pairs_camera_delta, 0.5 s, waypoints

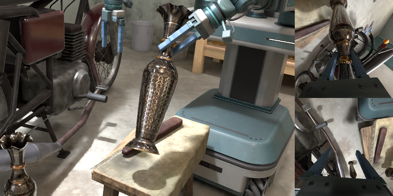R -132 -194 1231, -7 92 38, 71 32 -63, 80. L 55 -134 916, -80 55 24, -45 -28 -85, 41. Camera 852, 8 -92 -39

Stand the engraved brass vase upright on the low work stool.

R: position x=+0 y=-1 z=+0 | L: position x=+29 y=-3 z=+9 rotation rx=+24.2 ry=-1.7 rz=-4.8 grip=-9
